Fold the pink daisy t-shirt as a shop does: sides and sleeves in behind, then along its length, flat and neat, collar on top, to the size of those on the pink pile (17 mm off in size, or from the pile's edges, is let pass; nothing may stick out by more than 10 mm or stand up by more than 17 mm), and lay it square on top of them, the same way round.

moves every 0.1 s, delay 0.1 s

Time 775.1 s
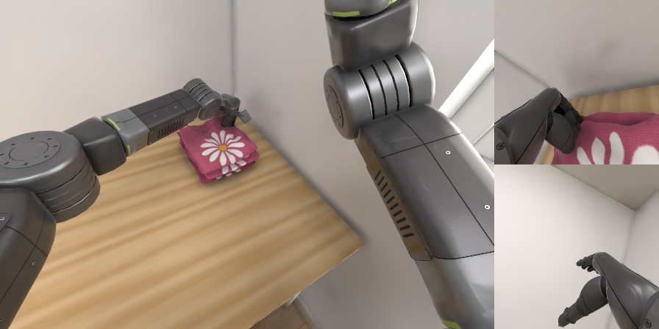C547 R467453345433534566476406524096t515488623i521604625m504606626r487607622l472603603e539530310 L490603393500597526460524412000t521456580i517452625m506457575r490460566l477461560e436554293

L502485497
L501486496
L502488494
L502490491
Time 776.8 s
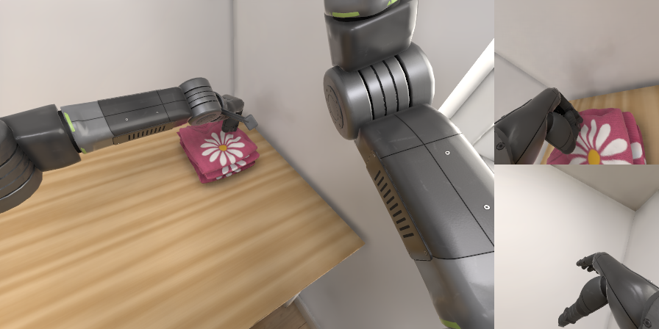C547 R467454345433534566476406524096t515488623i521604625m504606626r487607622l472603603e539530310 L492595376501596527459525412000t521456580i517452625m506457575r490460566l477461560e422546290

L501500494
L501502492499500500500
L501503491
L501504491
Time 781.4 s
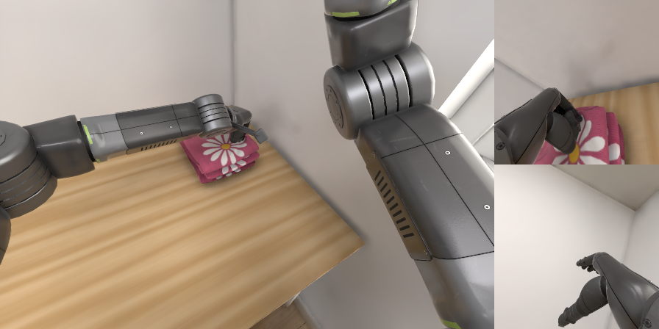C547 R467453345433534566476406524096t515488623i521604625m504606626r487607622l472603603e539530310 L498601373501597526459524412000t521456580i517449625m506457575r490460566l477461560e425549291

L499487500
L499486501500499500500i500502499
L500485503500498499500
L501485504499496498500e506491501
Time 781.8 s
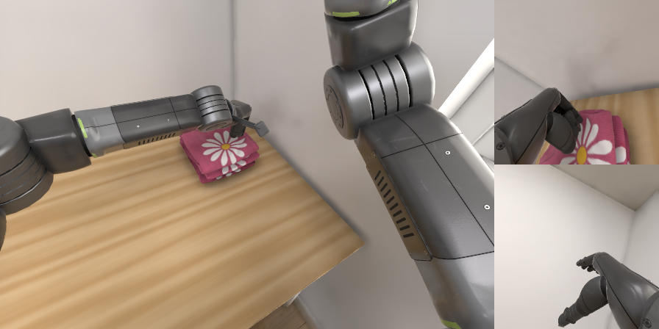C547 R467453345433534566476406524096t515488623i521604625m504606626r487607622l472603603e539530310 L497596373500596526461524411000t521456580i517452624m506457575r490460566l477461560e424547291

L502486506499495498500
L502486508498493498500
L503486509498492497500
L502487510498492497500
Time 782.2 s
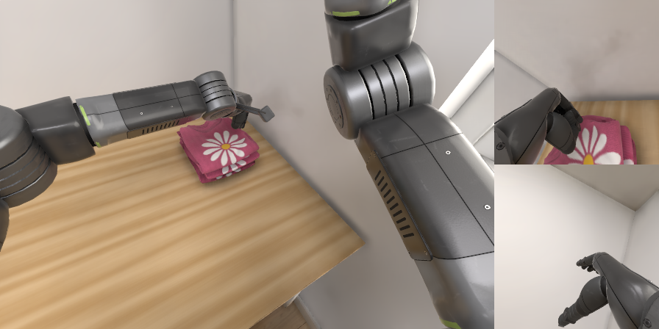C547 R467453345433534566476406524096t515488623i521604625m504606626r487607622l472603603e539530310 L498591376501597524468524408000t521456580i517452624m506457575r490460566l477461560e427544292

L503488510498492497500
L502489510498492497500
L503490508498492497500
L502492507498494498500
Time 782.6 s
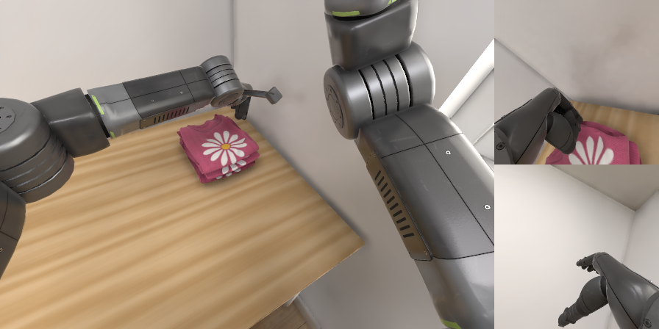C547 R467453345433534566476406524096t515488623i521604625m504606626r487607622l472603603e539530310 L499587380503598522479522405000t521456580i517452624m506457575r490460566l477461560e433542293

L501494504499496499500
L500497501
hold
hold
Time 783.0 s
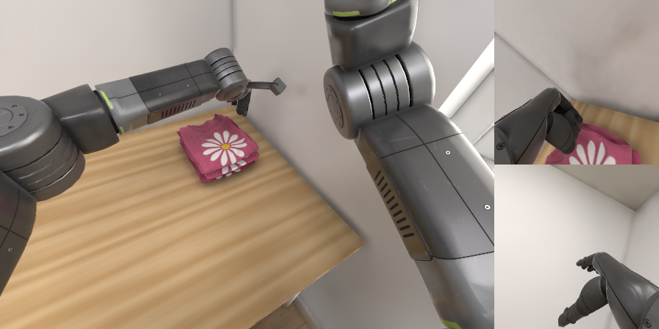C547 R467453345433534566476406524096t515488623i521604625m504606626r487607622l472603603e539530310 L500585382503598520484521403000t521456580i517452624m506457575r490460566l477461560e436542293

L495499502502502501500
L491500507503505501500
L487501510504507502500
L486502511504507502500
L484503512505507502500
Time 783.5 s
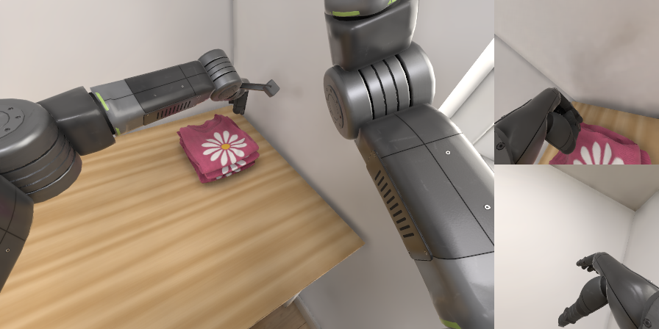C547 R467453345433534566476406524096t515488623i521604625m504606626r487607622l472603603e539530310 L497586384503597523479523405000t521456580i517452624m506457575r490460566l477461560e435543293

L483504512505508502500
L483505512504508502500
L483505512504508502500
L484507512504506501500
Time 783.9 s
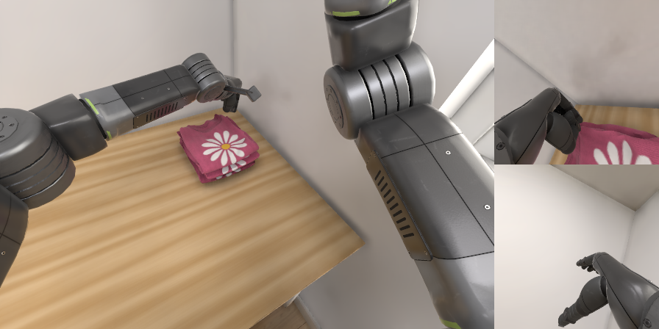C547 R467453345433534566476406524096t515488623i521604625m504606626r487607622l472603603e539530310 L491587390503596528468528409000t521456580i517452624m506457575r490460566l477461560e431546293

L485508511504505501500
L487508509502504501500
L488508507501503501500
L490508506
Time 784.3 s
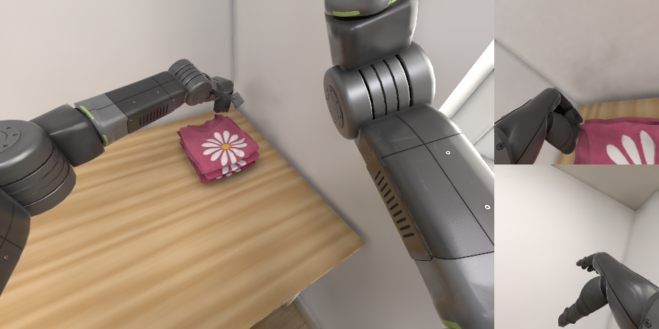C547 R467453345433534566476406524096t515488623i521604625m504606626r487607622l472603603e539530310 L485591394503595532461531413000t521456580i517452624m506457575r490460566l477461560e430550292

L491510505
L493510503e503505500
L494509502
L496508501
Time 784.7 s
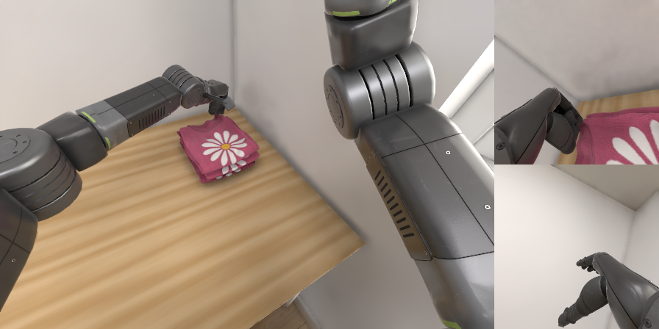C547 R467453345433534566476406524096t515488623i521604625m504606626r487607622l472603603e539530310 L481595397503595532460531414000t521456580i517452624m506457575r490460566l477461560e430553293

L497507500
L499504499
hold
hold
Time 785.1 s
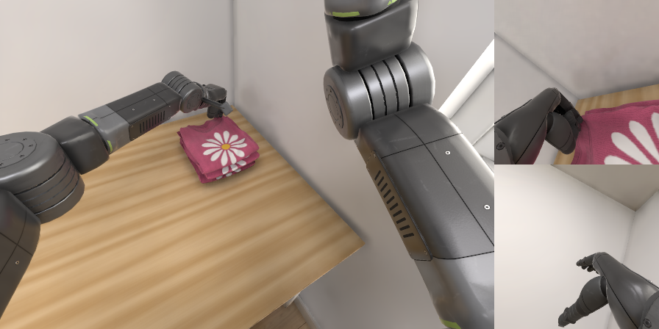C547 R467453345433534566476406524096t515488623i521604625m504606626r487607622l472603603e539530310 L480598398503595532460531414000t521456580i517452624m506457575r490460566l477461560e431554293

hold
L500500499
L500502499
L500504499
L501504499
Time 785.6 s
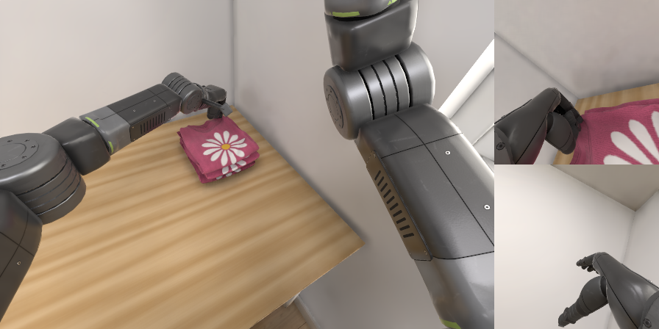C547 R467453345433534566476406524096t515488623i521604625m504606626r487607622l472603603e539530310 L480599398503595532460531414000t521456580i517452624m506457575r490460566l477461560e431554293

L501505499
L501505499
L501505499
L501504500
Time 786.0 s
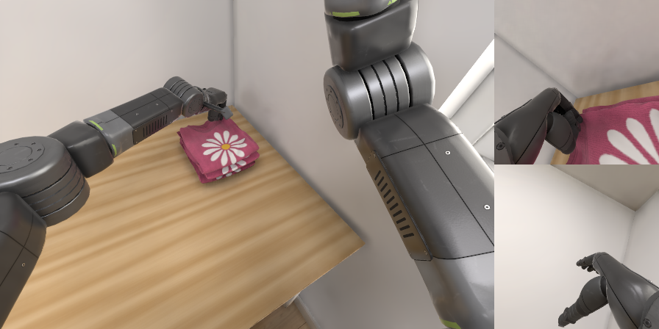C547 R467453345433534566476406524096t515488623i521604625m504606626r487607622l472603603e539530310 L480601398503595532460531414000t521456580i517452624m506457575r490460566l477461560e432556293

L502504500
L502503500
L503502499i500501500
L503500499
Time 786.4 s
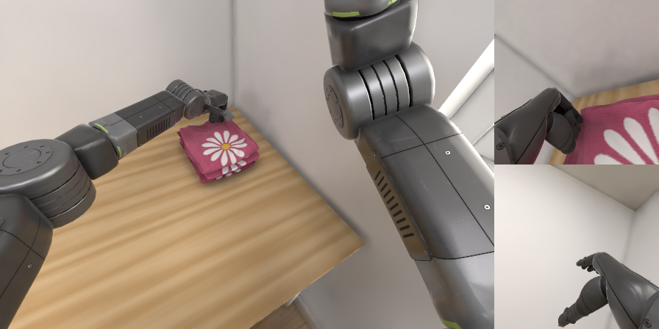C547 R467453345433534566476406524096t515488623i521604625m504606626r487607622l472603603e539530310 L481603399503595532460531414000t521456580i517452624m506457575r490460566l477461560e433557293

L503500500
L503500500
L503500500
L503499500i500499500
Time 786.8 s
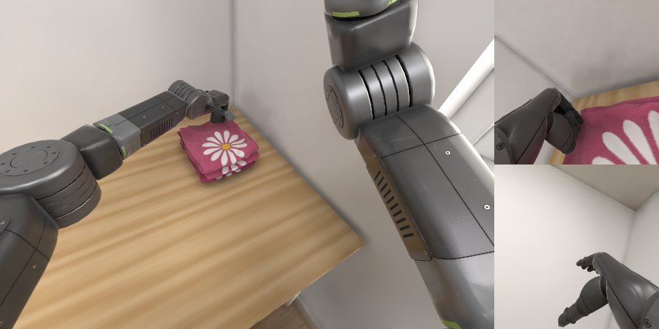C547 R467453345433534566476406524096t515488623i521604625m504606626r487607622l472603603e539530310 L482603399503595532460531414000t521456580i517454624m506457575r490460566l477461560e435558293

L503499500i500498500
L503499500
Li500500501
hold
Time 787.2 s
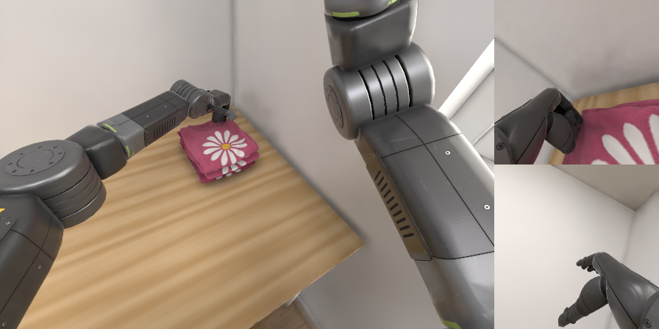C547 R467453345433534566476406524096t515488623i521604625m504606626r487607622l472603603e539530310 L483603400503595532460531414000t521456580i518453623m506457575r490460566l477461560e437558293

Li500502500
Li500500499
Li500499500
Li500499500
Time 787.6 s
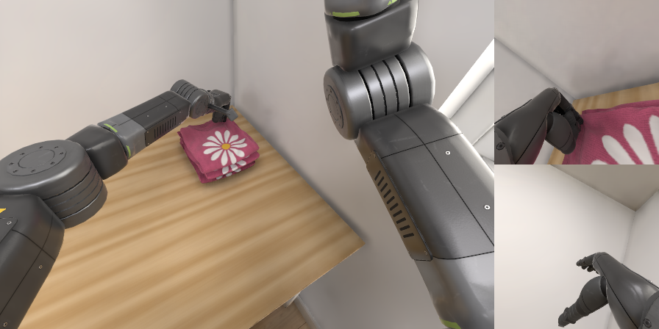C547 R467453345433534566476406524096t515488623i521604625m504606626r487607622l472603603e539530310 L483603400503595532460531414000t521456580i518456623m506457575r490460566l477461560e437558293

Li500499500
hold
Li499498500
L500496498
L500493498500499499500i499497501
L500490498i499496501
L501488498i499496501
L501487498i500498501
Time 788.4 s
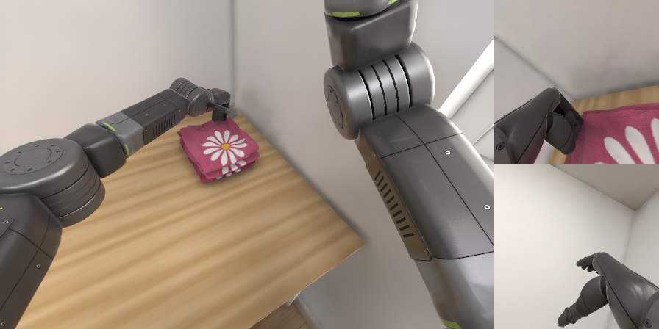C547 R467453345433534566476406524096t515488623i521604625m504606626r487607622l472603603e539530310 L483602400504595532461531413000t521456580i518455624m506457575r490460566l477461560e436557293

L501488498
L502491498
L503493498i500499500
L507494496499501501500
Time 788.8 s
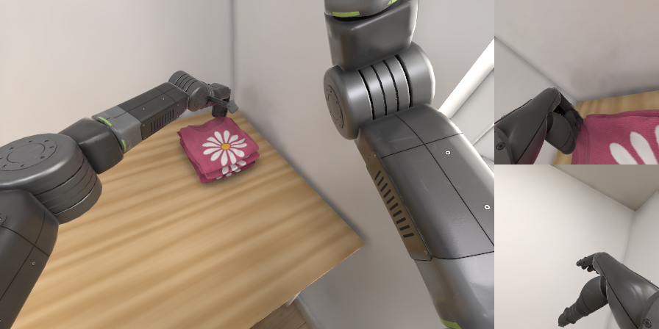C547 R467453345433534566476406524096t515488623i521604625m504606626r487607622l472603603e539530310 L483598400504595532461531413000t521456580i518453624m506457575r490460566l477461560e436555293

L511495493498502501500
L518495489496502502500
L521496487495503502500i499498501
L524496486494503502500
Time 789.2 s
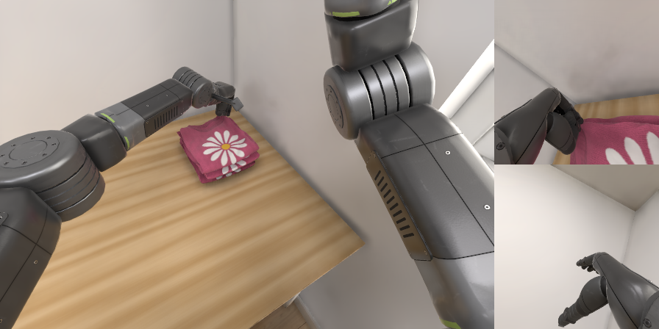C547 R467453345433534566476406524096t515488623i521604625m504606626r487607622l472603603e539530310 L487596398503595530459528413000t521456580i518455624m506457575r490460566l477461560e438554294

L524498486493504502500
L523498486493504502500i500498501
L520499486494504502500
L518501486494503503500
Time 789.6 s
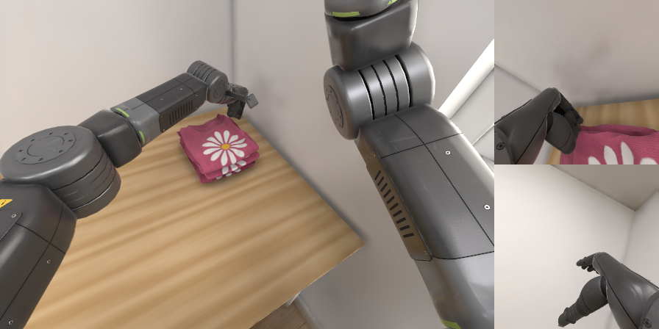C547 R467453345433534566476406524096t515488623i521604625m504606626r487607622l472603603e539530310 L496596393502598521454519413000t521456580i517453624m506457575r490460566l477461560e444552294

L517503486494503503500
L516505488494503502500
L513506489495503502500
L508508492
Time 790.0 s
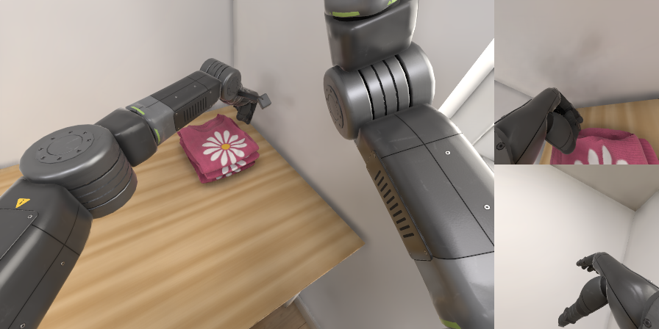C547 R467453345433534566476406524096t515488623i521604625m504606626r487607622l472603603e539530310 L503597388499599513450511414000t521456580i518452625m506457575r490460566l477461560e450552294

L504507494498501501500
L501507496
L500507497e502501499
L500507497
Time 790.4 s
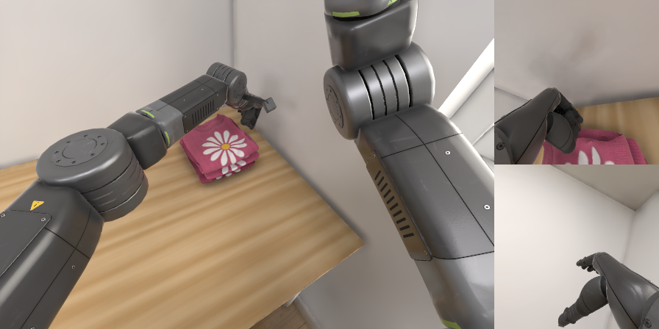C547 R467453345433534566476406524096t515488623i521604625m504606626r487607622l472603603e539530310 L506600386498600509448507415000t521456580i518452625m506457575r490460566l477461560e453553294

L499506498
L500505498
L499505498
L500503498
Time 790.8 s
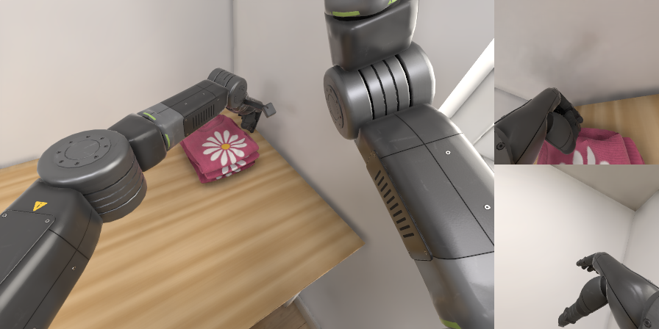C547 R467453345433534566476406524096t515488623i521604625m504606626r487607622l472603603e539530310 L505603386498600509448507415000t521456580i518452625m506457575r490460566l477461560e453553294

hold
hold
hold
L499498497
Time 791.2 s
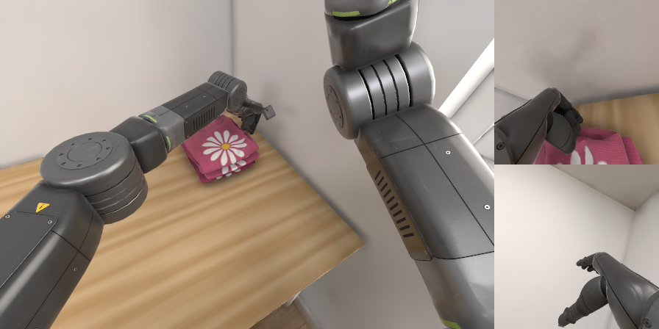C547 R467453345433534566476406524096t515488623i521604625m504606626r487607622l472603603e539530310 L506605386498600509448507415000t521456580i518452625m506457575r490460566l477461560e453554294

L498498496
L496498496
L496498496
L496498496501501500500
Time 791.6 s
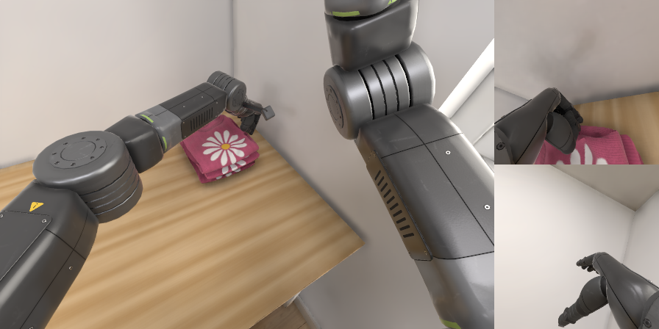C547 R467453345433534566476406524096t515488623i521604625m504606626r487607622l472603603e539530310 L505604385498600509448507415000t521456580i518452625m506457575r490460566l477461560e451554294

L496498495
L495498495
L496499495
L497499496
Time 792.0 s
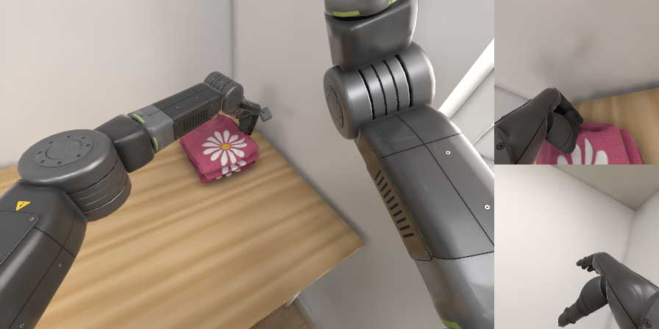C547 R467453345433534566476406524096t515488623i521604625m504606626r487607622l472603603e539530310 L504604384498599510448508415000t521456580i518452625m506457575r490460566l477461560e447554294

L497499497
L497498497
L497498497
L497498497
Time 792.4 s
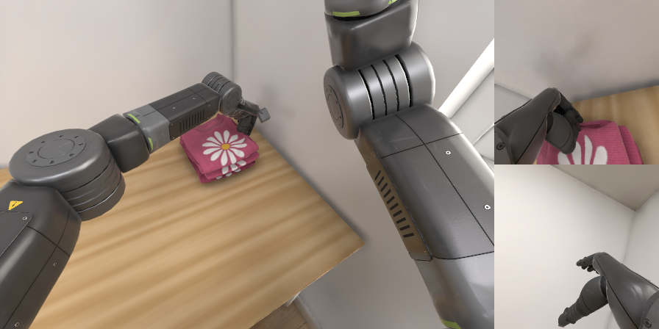C547 R467453345433534566476406524096t515488623i521604625m504606626r487607622l472603603e539530310 L503604383498599510448508415000t521456580i518452625m506457575r490460566l477461560e445553294

hold
hold
hold
L499498498
L498498497
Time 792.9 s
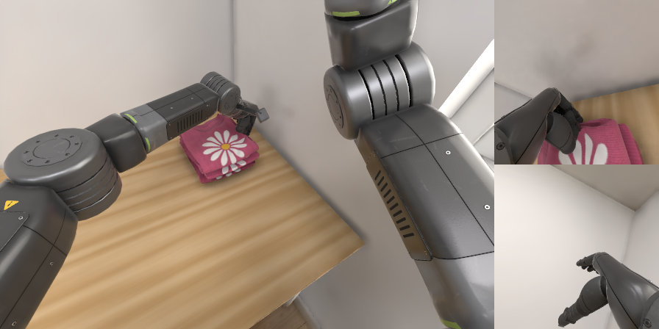C547 R467453345433534566476406524096t515488623i521604625m504606626r487607622l472603603e539530310 L502604383498599510448508415000t521456580i518452625m506457575r490460566l477461560e444553294

L497498497499500500500
hold
L499498498
hold
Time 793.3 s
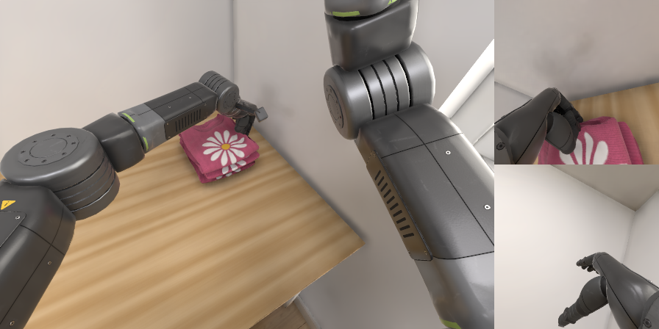C547 R467453345433534566476406524096t515488623i521604625m504606626r487607622l472603603e539530310 L501604382498600509448507415000t521456580i518452625m506457575r490460566l477461560e443553294

L499498498
L500498498
L502498499
L505498500
L507497501
L508498500
